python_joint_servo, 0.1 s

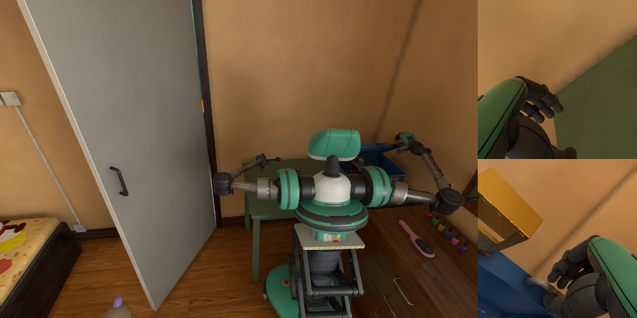R joints 114 116 -88 109 99 -18 -17, 509 -571 322, 73 -14 -67, 68 7 73, 14, tips 15 30 125, 21 60 125, 4 60 125, -12 61 121, -28 62 110. L joints 96 84 -88 131 38 -58 68, 536 283 137, 27 2 -96, -96 -8 -27, 48, tips 15 -15 124, 21 -78 126, 4 -78 125, -12 -79 122, -27 -81 109. Torso joints 159. Base. Camera -813 421 1080, 84 0 -54, -1 -100 -3
right.servo_j([1.991, 2.016, -1.537, 1.897, 1.723, -0.307, -0.304])
right.gripper.move(0.014)
right.move_thumb(0.015, 0.030, 0.125)
right.move_index(0.021, 0.060, 0.125)
right.move_middle(0.004, 0.060, 0.125)
right.move_ring(-0.012, 0.061, 0.121)
right.move_little(-0.028, 0.062, 0.110)
left.servo_j([1.673, 1.458, -1.534, 2.288, 0.657, -1.018, 1.190])
left.gripper.move(0.048)
left.move_thumb(0.015, -0.015, 0.124)
left.move_index(0.021, -0.078, 0.126)
left.move_middle(0.004, -0.078, 0.125)
left.move_ring(-0.012, -0.079, 0.122)
left.move_little(-0.027, -0.081, 0.109)
torso.move(0.159)
base.move(0.000, 0.000, 0.000)

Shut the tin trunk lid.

right.servo_j([2.097, 2.156, -1.684, 1.966, 1.899, -0.299, -0.562])
right.move_thumb(0.014, 0.031, 0.125)
right.move_ring(-0.013, 0.061, 0.122)
left.servo_j([1.673, 1.458, -1.534, 2.288, 0.656, -1.018, 1.191])
left.move_middle(0.004, -0.079, 0.125)
